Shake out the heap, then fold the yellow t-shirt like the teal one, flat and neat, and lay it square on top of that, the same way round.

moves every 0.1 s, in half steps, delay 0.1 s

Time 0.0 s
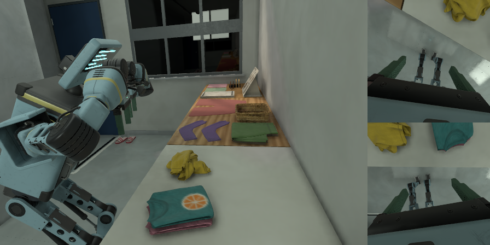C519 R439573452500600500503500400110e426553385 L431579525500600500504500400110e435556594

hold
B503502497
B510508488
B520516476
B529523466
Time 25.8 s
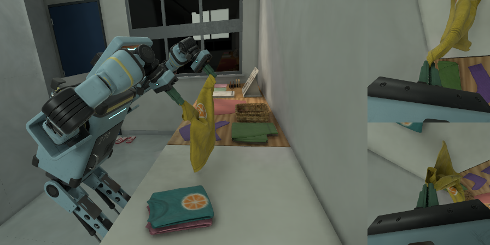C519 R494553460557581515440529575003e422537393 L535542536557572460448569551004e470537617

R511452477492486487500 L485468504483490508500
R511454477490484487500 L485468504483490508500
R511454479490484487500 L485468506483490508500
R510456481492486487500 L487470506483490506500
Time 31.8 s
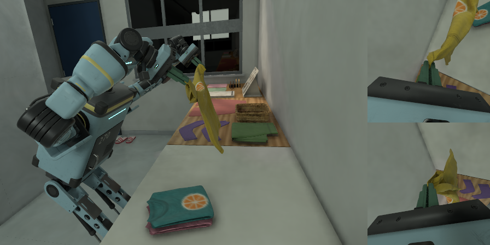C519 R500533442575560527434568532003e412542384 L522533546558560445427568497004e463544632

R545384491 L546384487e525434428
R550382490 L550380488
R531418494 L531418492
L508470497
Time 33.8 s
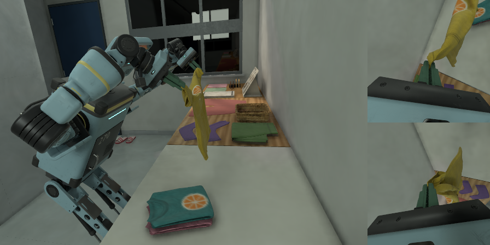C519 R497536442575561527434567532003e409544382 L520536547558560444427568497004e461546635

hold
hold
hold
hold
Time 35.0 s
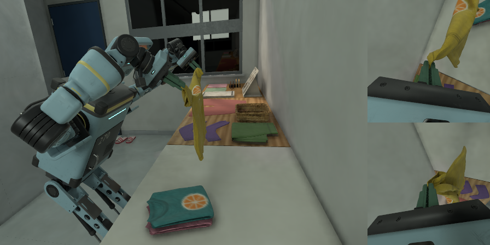C519 R497536442575561527434567532003e409544382 L519536547558560444427568497004e461546635

hold
hold
hold
hold
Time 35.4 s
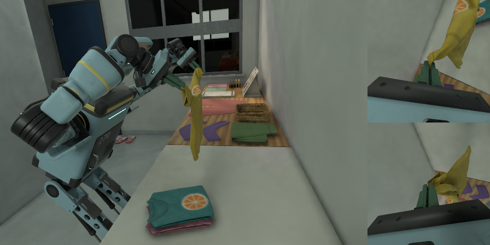C519 R497536442575561527434567532003e409544382 L519536547558560444427568497004e461546635

hold
hold
hold
hold
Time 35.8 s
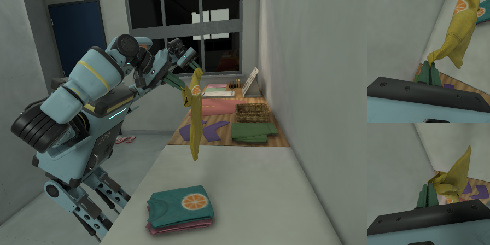C519 R497536442575561527434567532003e409544382 L519536547558560444427568497004e461546635

hold
hold
hold
hold
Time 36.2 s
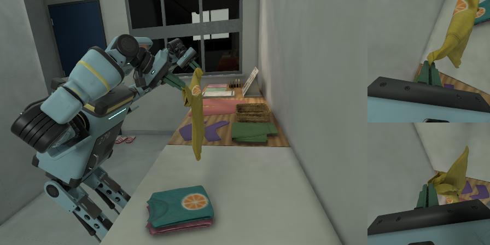C519 R497536442575561527434567532003e409544382 L520536547558560444427568497004e461546635

hold
hold
hold
hold
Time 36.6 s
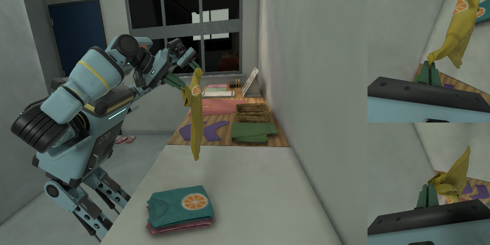C519 R497536442575561527434567532003e409544382 L519536547558560444427568497004e461546635

hold
R477510503502498502500 L478508511500500504500
R455518509503498506500 L457516521501502508500
R444520511503498508500 L448520526501504510500
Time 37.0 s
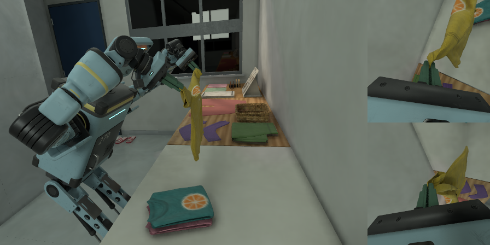C519 R494538442574561528432566532003e408545382 L517537549556561444425567497004e460547636

R444520511503496510500 L449522524501504510500e470508529
R448524512503496510500 L451526522501502510500
R448526510503496510500 L451526520501502510500
R450528510503496508500 L451526518501504512500
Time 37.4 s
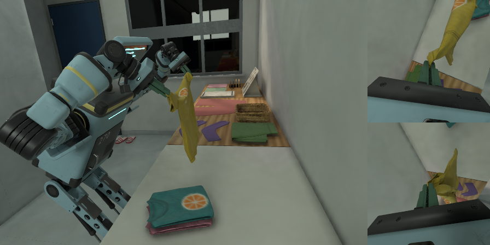C519 R482542445569566531427561532003e402547379 L505543554551565443421561499004e454549642

R450528510505496509500 L452526516501504512500
R446528512505496511500 L450528516501504510500
R444528509503496510500 L448530516501504510500
R442530511503496510500 L443530517501504512500
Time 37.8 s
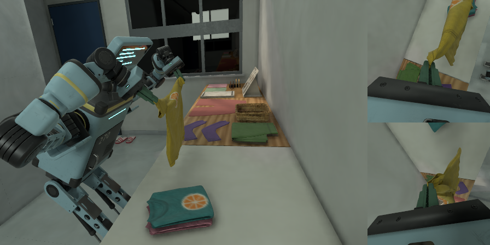C519 R470549447563569535423555532003e396550376 L494549557544569442416555502004e448553648

R442534511505496511500e459510491 L442532517503504512500
R444536509505496511500 L446536514503504512500
R451534508503496510500 L452536510501504512500
R465538506503496512500 L463538508501504512500
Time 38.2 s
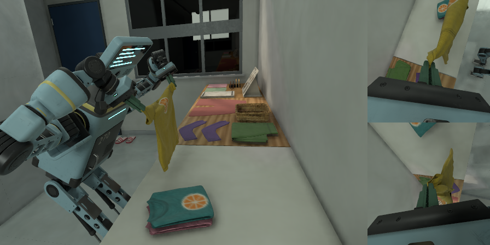C519 R458556450557572539418548531003e388553374 L482556560536573442412547505004e441557652

R477542505503496512500 L477540505501504510500
R494544501501498508500 L496544503501502508500
R508548497500500504500 L508548499503500504500
R521554494498500504500 L521552496504500502500
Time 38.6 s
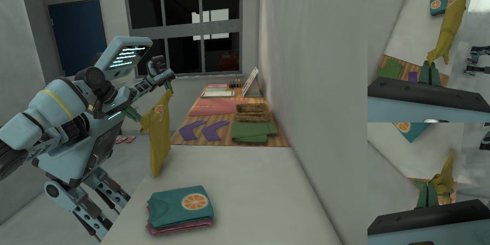C519 R454565450551576541414541530003e384557373 L478565561530575442409541507004e436561655

R527556493498500504500 L527556495504500502500
R531554492498500504500 L531556494504500502500
R533554490498500504500 L535554492504500502500
R535550490 L537548492
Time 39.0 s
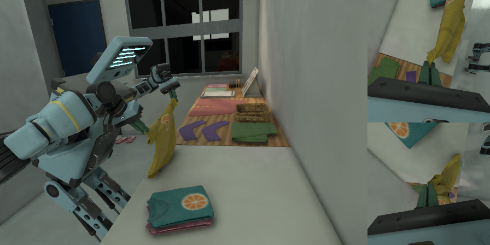C519 R460577449549578539413540529003e385560372 L484578560528578444408539508004e437563655

R539546491498500502500 L537546492502500500500
R541544491 L541544493e517502490
R545544491498502500500 L547542492502498498500e522498487
R548544488496502500500e524506503 L550542490
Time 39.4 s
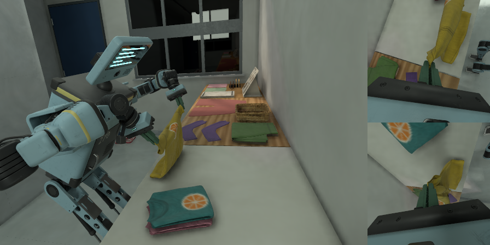C519 R470589447548579538413539529003e391563373 L494589558528579445408539509004e442564653

R552542486e532504506 L552542488502500500500
R554538486e532506506 L554540488502500500500
R554540488498500500500 L554540488502498498500
R554540488 L554540486502498498500
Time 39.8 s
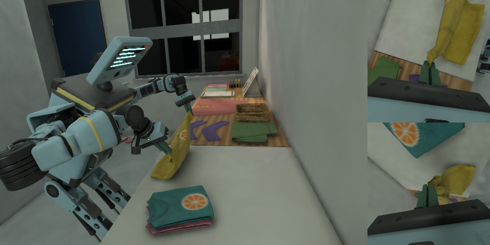C519 R480597444548580537413539529003e396564374 L505597556528580446408539509004e447565650

R554538488498502500500 L554538488
R554538488498502502500 L554538488502500500500
R552538488496500502500 L552538490504500500500
R550538488 L550538490
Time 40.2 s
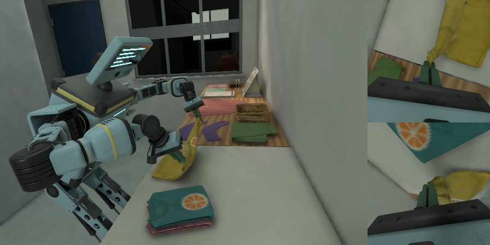C519 R492606442547581535412539529003e404567376 L516606553529581448408539510004e455567644

R548538488498500502500 L548538488502498502500e532504472
R548540490500500504500 L548538488502500502500
R550540490500500504500 L550538490504500502500
R548542490500500504500 L548542490
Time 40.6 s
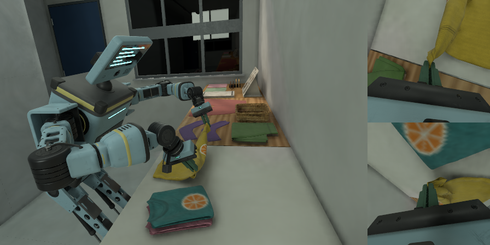C519 R503615439545582535411537528003e412569379 L527615551527582450408537511004e462569638

R548536488498500504500 L548538490502500502500
R546536489 L546536489502500502500
R545534491498500504500 L546532489504500502500
R541532491 L541532491504500502500
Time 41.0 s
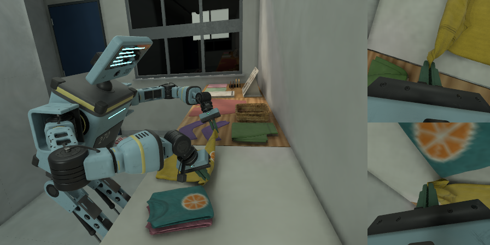C519 R514623437543584534410535527003e420573383 L538623549526583451407535512004e469572631

R537528490500500502500e530506520 L537530492502500502500
R533528492500500502500 L535528492502500502500
R533524494500500502500 L533526492502500502500e520506468
R531524494 L531522492500500502500
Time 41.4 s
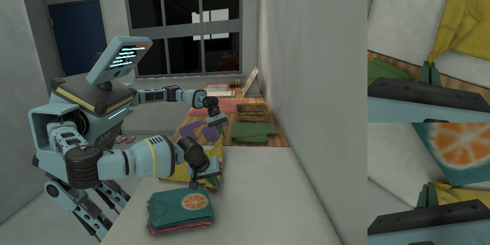C519 R522630435541585534410533527003e427575388 L546630547523585453406533513004e474576623

R529524493500500502500 L529522491500500502500
R529522495500500502500 L527522493
R527520497500500502500 L525520493502500502500
R525518497500500502500 L523520495
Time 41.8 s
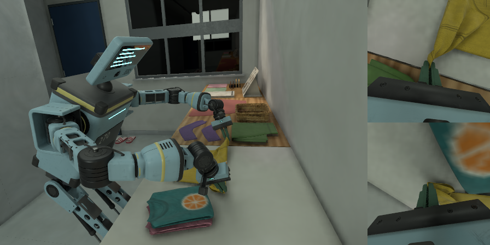C519 R528635434539585534409532526003e433578393 L552635545522585453406532513004e478578616

R521516496502500502500 L521516494502500502500
R512510497 L512510497
hold
hold
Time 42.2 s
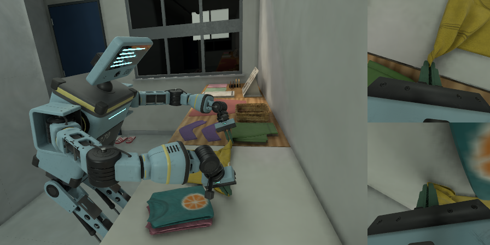C519 R532638434538586535408530527003e437580397 L556638544521586453406530513004e480580611

hold
hold
hold
R500500500500500500514 L500500500500500500514
R500500500500500500511 L500500500500500500510
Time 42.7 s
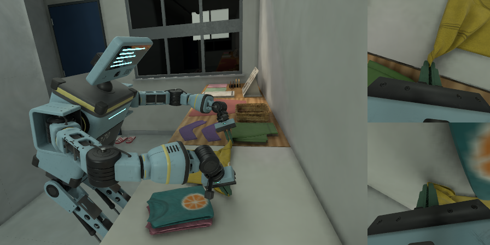C519 R532638434538586534409530527003e437580397 L556638544521586453406530513004e480580611

hold
hold
R500500500500500500513 L500500500500500500513
hold
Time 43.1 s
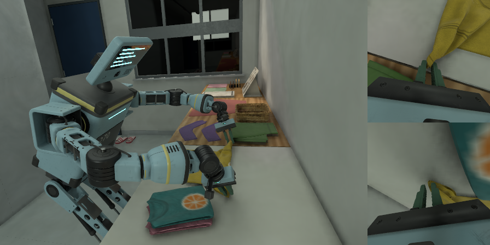C519 R532638434538586534409530527014e437580397 L556638544521586453406530513014e480580611

hold
hold
hold
hold
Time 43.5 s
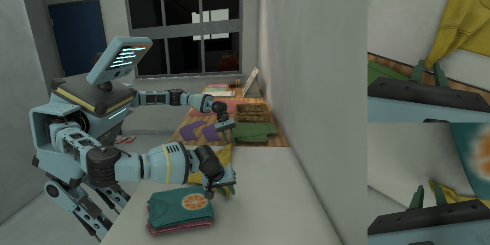C519 R532638434538586534409530527027e437580397 L556638544521586453406530513027e480580611

R500500500500500500513 L500500500500500500513
hold
hold
hold
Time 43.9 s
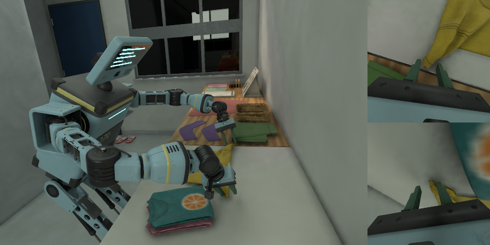C519 R532638434539586534409530527040e437580397 L556638544521586453406530513040e480580611

hold
R498492500 L500494502
R496484498500500502503 L500486504500502500503
R497474496 L497476508
R495468493 L497470510
R493468493 L497470508498500502500
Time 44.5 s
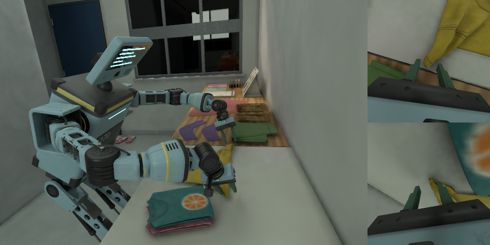C519 R531634433538586534408530527043e436579396 L555635545521586453406530514043e480578612

R493472495 L495474505
R492478501496500500500 L494478501502500498500
R491482507494500499504 L490482497506498497504
R488486517494500499500 L483486490506498499500
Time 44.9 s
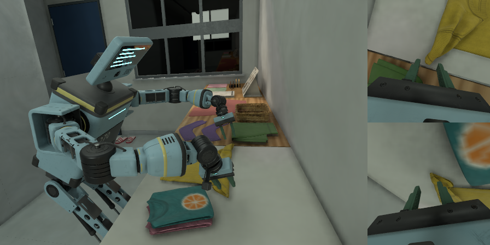C519 R530628432538586533408530526043e435576394 L554629546521586453406530514043e479576614

R487488525494502501500 L478488481506500499497
R484488534494502501500 L471488474506500497500
R481488540494502499500 L465488470504498497500
R480490548494502499500e504478502 L460488465504498497500
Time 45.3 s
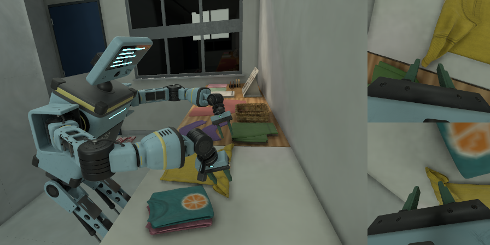C519 R527625438538588529409531526047e434573394 L550626542523588458406531515044e479573615

R479492554494502499500 L456490460506498497500
R476496562492500499503 L453494456506498499500e503480492
R476498562494500501500 L451494452504500498500
R485498540496500500497 L468498468504500498500
